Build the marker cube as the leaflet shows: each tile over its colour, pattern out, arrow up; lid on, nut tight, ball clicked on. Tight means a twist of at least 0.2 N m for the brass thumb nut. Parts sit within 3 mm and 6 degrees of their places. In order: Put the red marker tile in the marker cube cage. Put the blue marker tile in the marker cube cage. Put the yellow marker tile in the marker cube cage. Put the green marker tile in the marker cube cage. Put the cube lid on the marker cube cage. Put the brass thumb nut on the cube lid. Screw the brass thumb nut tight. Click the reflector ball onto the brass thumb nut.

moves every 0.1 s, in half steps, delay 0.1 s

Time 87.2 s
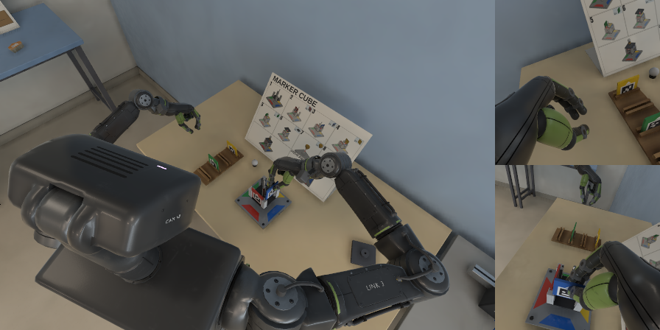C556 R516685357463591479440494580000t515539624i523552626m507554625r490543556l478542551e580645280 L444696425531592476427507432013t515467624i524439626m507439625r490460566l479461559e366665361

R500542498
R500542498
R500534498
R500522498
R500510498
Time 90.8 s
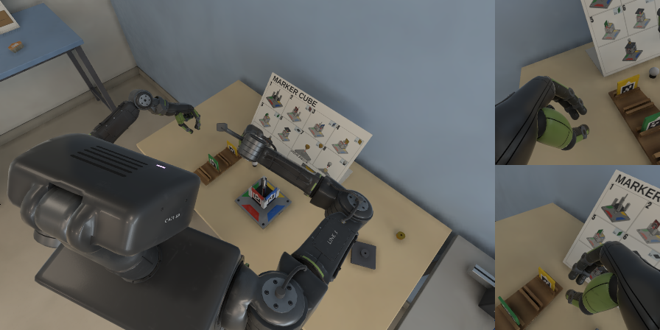C556 R489686400467592523546494589013t515532624i523561625m507561625r490541566l479540559e556652317 L444696425531592476427507432013t515467624i524439626m507439625r490460566l479461559e366665361

R469526545502536498500
R469530543500536498500
R471532539500532498500
R481534525500522498500
R492534510500512500500
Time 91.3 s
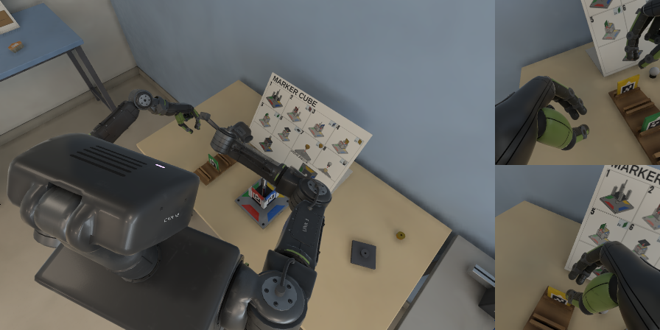C556 R481695413477592532571493570013t515532624i523561625m507561625r490541566l479540559e536657329 L444696425531592476427507432013t515467624i524439626m507439625r490460566l479461559e366665361

R500522502e488504502
hold
hold
hold
R498516496502500500500t500497500i500503500m500503500
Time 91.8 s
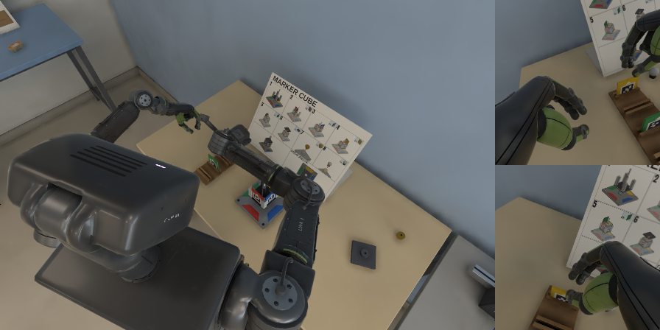C556 R481699414478592533573493568013t515532624i523561625m507561625r490541566l479540559e532659330 L444696425531592476427507432013t515467624i524439626m507439625r490460566l479461559e366665361

R496534496
R498540496i500503500
R500532496
R500518496
hold
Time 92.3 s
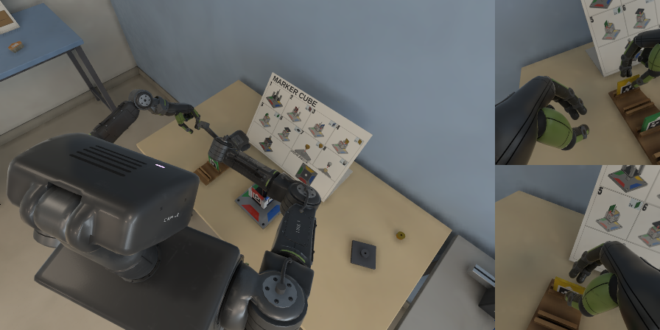C556 R480707414478592533573493568019t515530624i523564625m507564625r490541566l479540559e530662328 L444696425531592476427507432013t515467624i524439626m507439625r490460566l479461559e366665361

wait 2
Rt500506500i500496500m500495500
hold
Rt500506500i500496500m500495500
Rt500505500i500496500m500495500
Rt500505500i500496500m500495500
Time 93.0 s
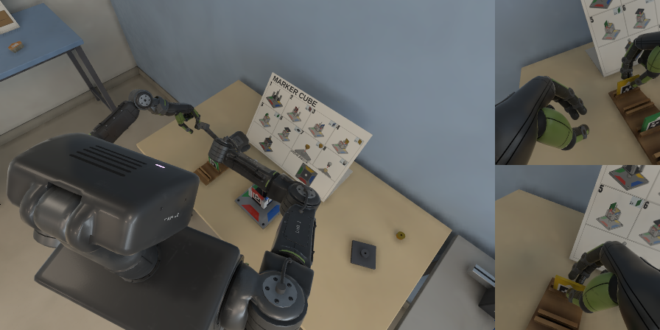C556 R480707414478592534573493567010t515535625i523561625m507559625r490541566l479540559e530663328 L444696425531592476427507432013t515467624i524439626m507439625r490460566l479461559e366665361

Rt500505500i500496500m500495500
Ri500495500
R502498498t500500499i500495500m499499499
hold
Rt501510497i499498499m499495498
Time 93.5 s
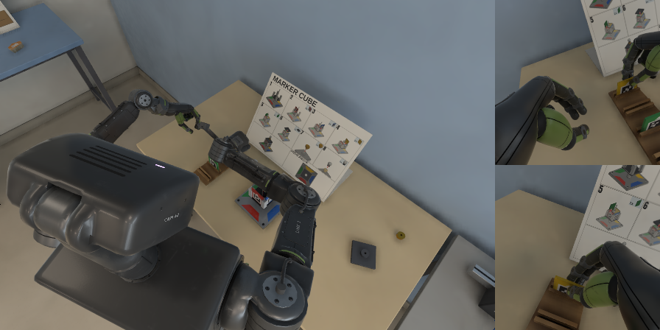C556 R480707414478592534573493567002t515538625i524555626m507555626r490541566l479540559e530663328 L444696425531592476427507432013t515467624i524439626m507439625r490460566l479461559e366665361

Rt502518495i499497498m500492497r500500497l500500498
Rt502522493i498494497m500491496
R500486496t502519493i498492497m499490495r500500497l501500497
R500464496r500500497
R504446494500494500500l501500498e516474508
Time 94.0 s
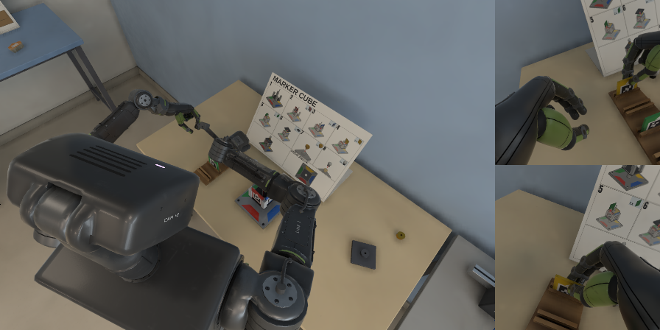C556 R480707414478592534573493567000t515541625i523555626m507554626r490541563l479540557e530663328 L444696425531592476427507432013t515467624i524439626m507439625r490460566l479461559e366665361

R508440488500480500500i499491496r500500497l500500498e538468501
R515446484500470500500e552472490
R517460481500466502500r500501497l500500498e555480482
R517472479500462502500e555482478
R515476480500462500500i498492497r499501498l500501498e551482478
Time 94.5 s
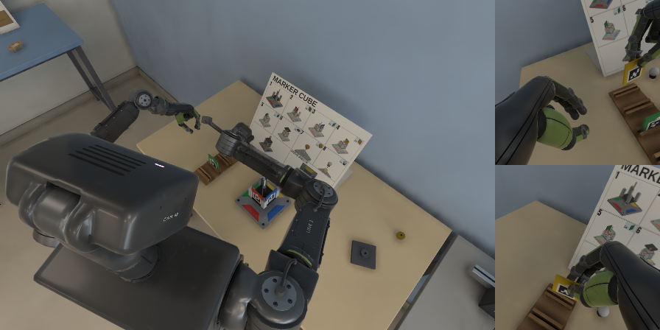C556 R482694411472592529559493580000t515541625i524555625m506554626r490541559l479540554e541656327 L444696425531592476427507432013t515467624i524439626m507439625r490460566l479461559e366665361

R515476482500462500500e547480479
R515478482500462502500e545478477
R517474481500462502500t501517493m500489495r500501499l500501499
R517476479500462502500
R515476480500462502500
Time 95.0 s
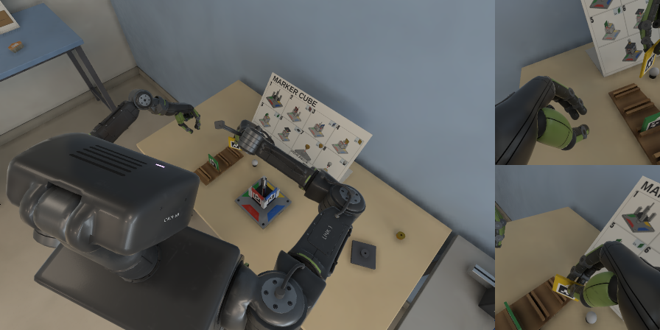C556 R486688406464592517527493596000t515541625i524555625m506554626r490542557l478541552e554650320 L444696425532592476427507432013t515467624i524439626m507439625r490460566l479461559e366665361

R515476480500462502500
R515476482500462500500
R517476481500462500500
R515478482500462500500
R515480482500460502500
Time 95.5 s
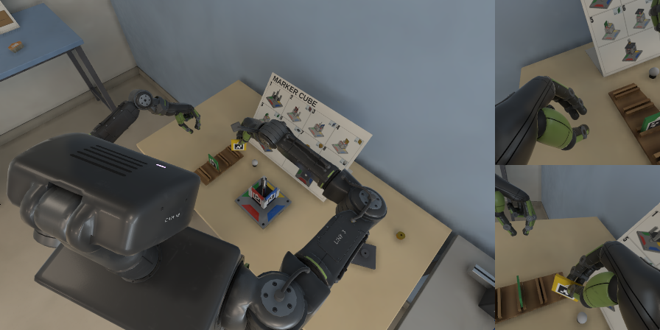C556 R490682401460592504492493599000t515540625i524555625m507554626r490542556l478542551e562644316 L444696425532592476427507432013t515467624i524439626m507439625r490460566l479461559e366665361

R515482480500460502500
R515482480500462502500
R513484480500462500500
R513486480500462500500
R511486480500460500500
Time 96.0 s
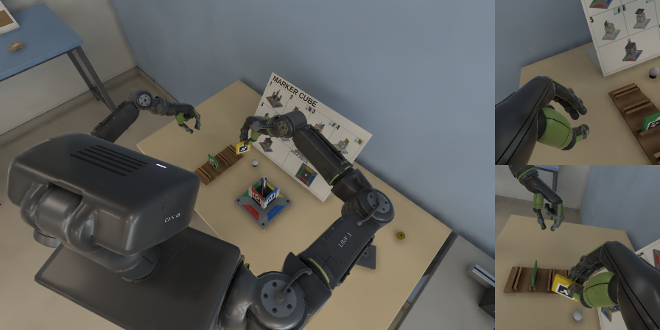C556 R494678396461592489458493591000t515540625i524555625m507554626r490542556l478542551e563643314 L444696425531592476427507432013t515467624i524439626m507439625r490460566l479461559e366665361

R513488480500460500500
R513490480500462500500
R513492480500462502500e486496514
R513494480500462502500m498489494r500501499
R515494480500462500500
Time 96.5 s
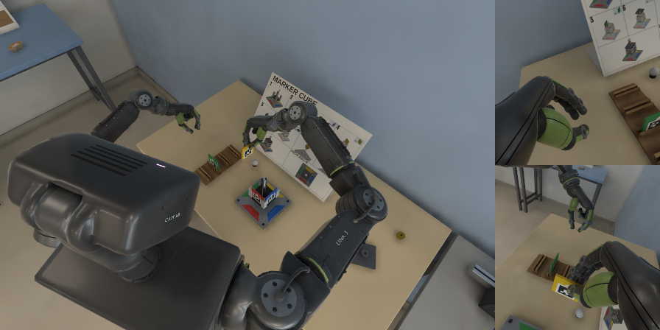C556 R497676390467591476429493570000t515540625i524555625m507554626r490542556l478542551e561643317 L444696425531592476427507432013t515467624i524439626m507439625r490460566l479461559e366665361

R513494480502462500500
R513496482502462500500
R513498480500462500500
R513498480500462500500
R513498480500462500500
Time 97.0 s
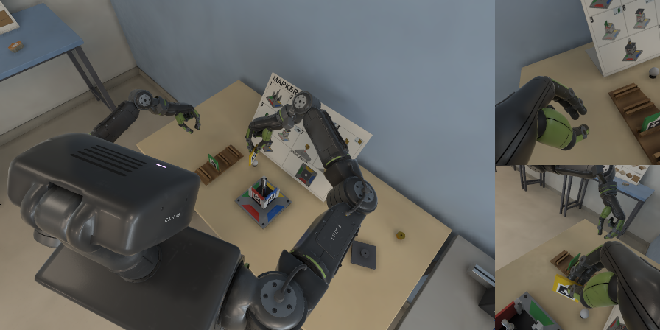C556 R501675385477592467409492541000t515540625i524555625m505553626r490543556l478542551e556642322 L444696425531592476427507432013t515467624i524439626m507439625r490460566l479461559e366665361

R513496480500462500500
R511496478500462500500
R511498478500462500500
R513498478500462500500
R513498478500462500500e473482523
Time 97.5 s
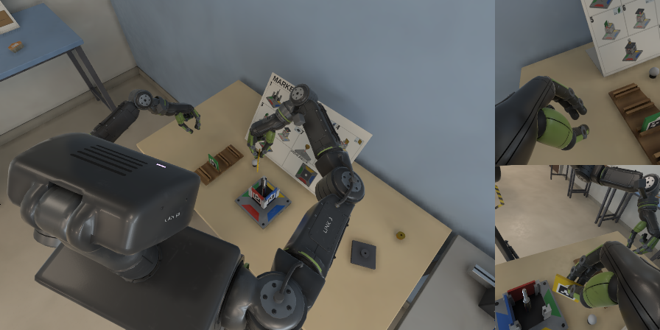C556 R505675380490592461401492506000t515540625i524555625m505553626r490543556l478542551e549640327 L444696425531592476427507432013t515467624i524439626m507439625r490460566l479461559e366665361

R511498478500462500500e475476523
R513498478500462498500e477472521
R513498478500462498500e479472517
R513496478500462500500e480468515
R511498478500462502500e480476513
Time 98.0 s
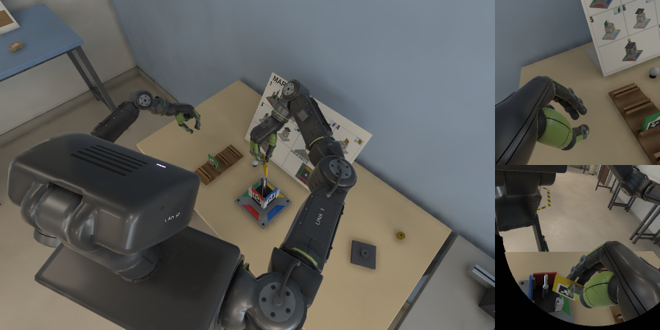C556 R509675375505592461405493471000t515540625i524555625m505553626r490543556l478542551e544635332 L444696425531592476427507432013t515467624i524439626m507439625r490460566l479461559e366665361

R513498476500462500500e484476510
R513500476500462500500e486470508
R511504478500464500500e484468510
R509514480498472500500e486484506
R508524486500482500500e490500504
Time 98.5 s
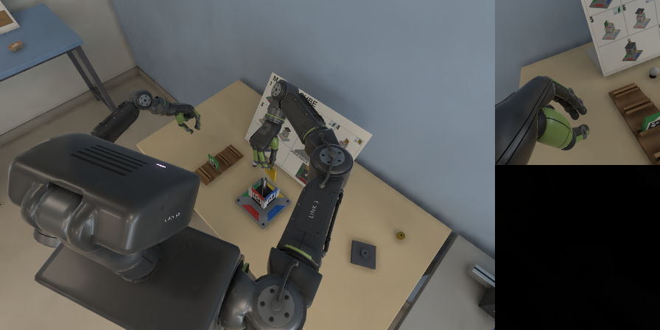C556 R512676370518592465421493439000t515540625i524555625m505553626r490543556l478542551e541627334 L444696425531592476427507432013t515467624i524439626m507439625r490460566l479461559e366665361

R504522490500490500500
R502510494
Rt500517494m500489494
hold
hold
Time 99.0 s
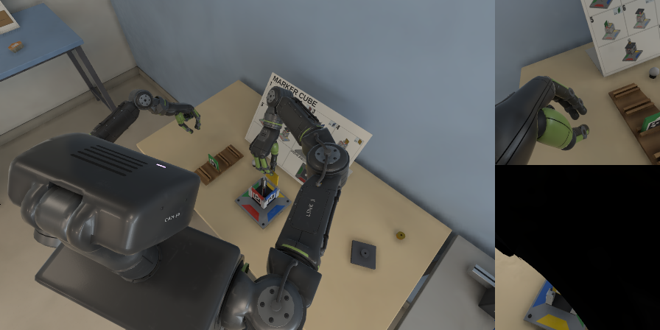C556 R513680368522592466427493432000t515540625i524555625m505553626r490543556l478542551e540627334 L444696425531592476427507432013t515467624i524439626m507439625r490460566l479461559e366665361

hold
Re492486504
Re490478506
Re486476506 Le502498502
hold
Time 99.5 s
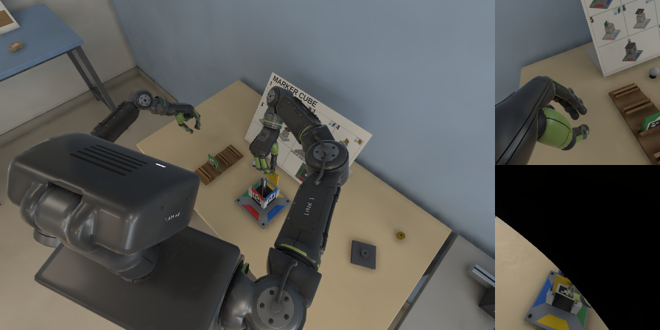C556 R513680368522592466427493433000t515540625i524555625m506553626r490543556l478542551e540624334 L444696425531592476427507432013t515467624i524439626m507439625r490460566l479461559e366665361

hold
hold
hold
hold
R500506494504494502500
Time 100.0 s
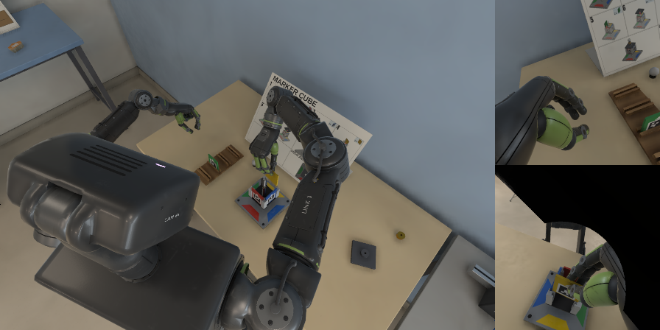C556 R513680368522592466427493432000t515540625i524555625m506553626r490543556l478542551e539622335 L444696425531592476427507432013t515467624i524439626m507439625r490460566l479461559e365665361

R500514492508488502500
R500514492
R500510494
R502508496
R502508498
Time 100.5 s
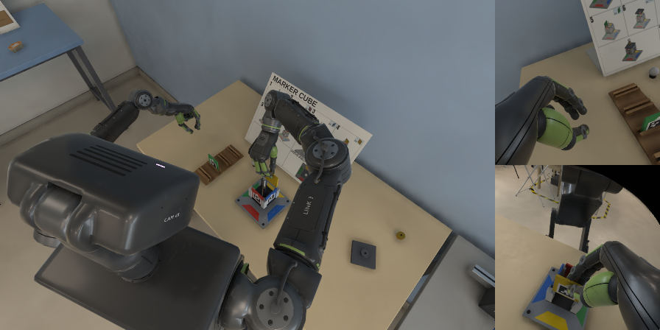C556 R513683368523593471430495428000t515540625i524555625m506553626r490543556l478542551e540623334 L444696425531592476427507432013t515467624i524439626m507439625r490460566l479461559e365665361

hold
Rm499488493
R500498496
hold
hold
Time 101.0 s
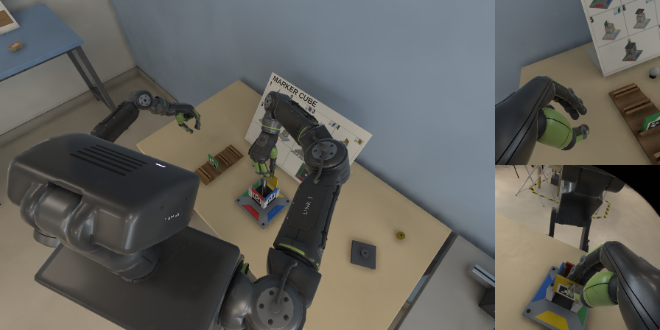C556 R513684368523593471430495428000t515540625i524555625m504553625r490543556l478542551e540624334 L444696425531592476427507432013t515467624i524439626m507439625r490460566l479461559e365665361

hold
R502516496e492508504
R502532496500498500500e486514506
R500542496
R500544498500498500500
R500534498
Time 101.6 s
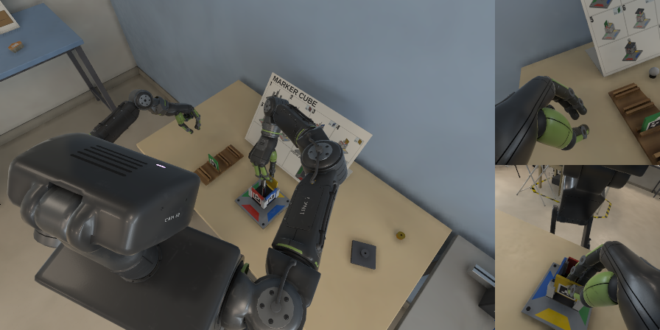C556 R513691368523593471431494428000t515540625i524555625m504553625r490543556l478542551e538626335 L444696425531592476427507432013t515467624i524439626m507439625r490460566l479461559e365665361

R502522496
R502510496
hold
hold
R502498496t500509497i499496498m501494497 Lt500503500i500497500m500497500
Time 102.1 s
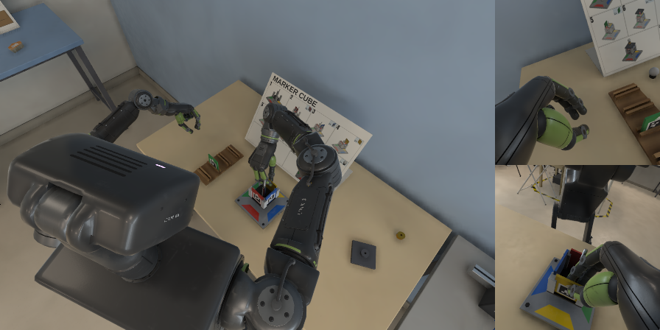C556 R513696368523593471431494428000t515540625i524555625m504553625r490543556l478542551e537630336 L444696425531592476427507432013t515467624i524439626m507439625r490460566l479461559e365665361

Rt500501500i500499500m500499500
R502496498t500498500i500502500m499502500 Li500497500
R502492498t500496500i500504500m499504500
R502474498t500493499i500507499m500507499r500499502l500499501
R504452498i500508500m501507500r500496503l500499503
